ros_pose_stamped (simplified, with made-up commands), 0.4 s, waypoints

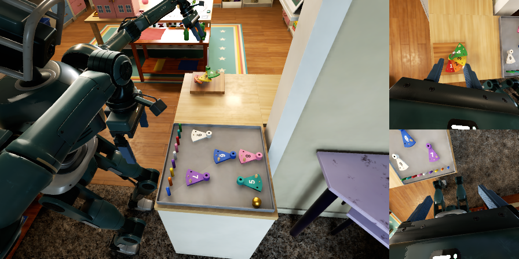R 332 -121 390, 0 0 -100, 0 -100 0, 110. L 426 690 305, 48 -13 -87, -25 -97 0, 48. Base. Camera 529 -450 801, -10 67 -74, 99 10 -4
right_pose: {position: {x: 0.3319, y: -0.1207, z: 0.3897}, orientation: {x: -1.000, y: 0.000, z: 0.000, w: 0.001}}
right_gripper: {position: 0.1100}
left_pose: {position: {x: 0.4260, y: 0.6896, z: 0.3045}, orientation: {x: 0.959, y: -0.124, z: 0.254, w: 0.034}}
left_gripper: {position: 0.0481}
base: {forward: 0.0000, left: 0.0000, turn_left: 0.000}

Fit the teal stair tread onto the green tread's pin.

right_pose: {position: {x: 0.3317, y: -0.1199, z: 0.3901}, orientation: {x: -1.000, y: 0.000, z: 0.000, w: 0.000}}
left_pose: {position: {x: 0.4257, y: 0.6904, z: 0.3051}, orientation: {x: 0.959, y: -0.123, z: 0.254, w: 0.033}}
base: {forward: -0.0035, left: 0.0392, turn_left: -0.087}
